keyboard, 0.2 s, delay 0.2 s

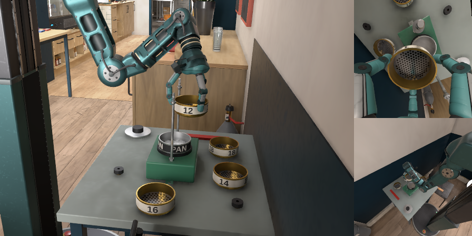R 54 330 1003, 0 100 -1, -44 1 90, 99, tips 0 -59 153, 49 28 153, -50 29 153. Base. Camera 561, 1 36 93, 100 -4 0

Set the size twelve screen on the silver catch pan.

> a10 f31 w3 e1 x15 middle 0 0 1
